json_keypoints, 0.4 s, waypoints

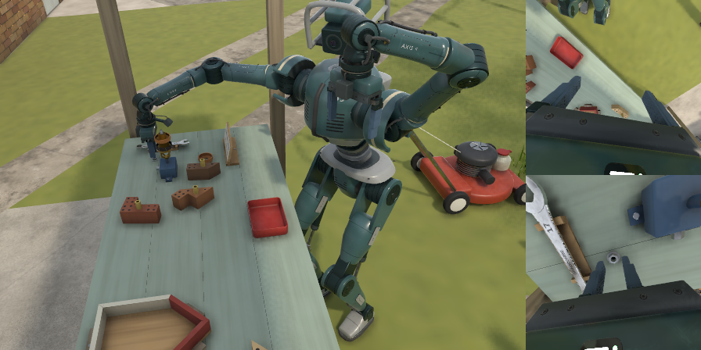R 506 -529 37, 0 0 -100, 55 83 0, 31. L 355 311 434, 0 0 -100, 0 100 0, 110. Base. Camera 1059 878 919, -50 -65 -57, -77 63 -4
{"right": {"points": [505.2, -528.6, 157.2, 491.8, -550.1, 37.2, 519.8, -507.8, 37.2]}, "left": {"points": [355.5, 310.6, 554.1, 355.5, 375.6, 434.1, 355.5, 245.6, 434.1]}, "base": [0.0, 0.0, 0.000]}

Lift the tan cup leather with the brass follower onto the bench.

{"right": {"points": [506.2, -521.1, 248.6, 478.9, -559.7, 128.7, 532.9, -483.0, 128.5]}, "left": {"points": [355.4, 310.7, 554.1, 355.3, 375.7, 434.1, 355.3, 245.7, 434.1]}, "base": [-0.1, 0.0, 0.000]}
